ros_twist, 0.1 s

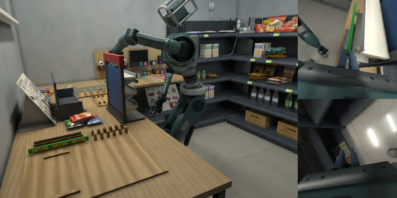R 260 -303 557, 52 -15 -84, -85 -15 -50, 17. L 438 120 1019, -34 67 -66, 88 47 2, 9. Base. Camera 232 1554 1274, 2 -96 -28, -100 -1 -4

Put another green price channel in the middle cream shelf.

right_twist: {linear: {x: 0.000, y: 0.000, z: 0.000}, angular: {x: 0.00, y: 0.00, z: 0.00}}
right_gripper: {position: 0.017}
left_twist: {linear: {x: 0.000, y: 0.000, z: 0.000}, angular: {x: 0.02, y: 0.02, z: 0.00}}
left_gripper: {position: 0.000}
cmd_vel: {linear: {x: 0.000, y: 0.000}, angular: {z: 0.00}}
